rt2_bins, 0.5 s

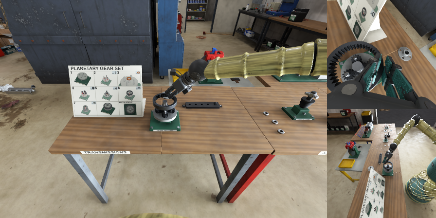R 782 112 1016, 34 54 -77, 86 -51 1, 14. Base. Camera 134 18 1448, 75 16 -64, 20 -98 0

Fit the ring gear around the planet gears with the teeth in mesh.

0 129 129 118 128 128 128 255 128 128 128
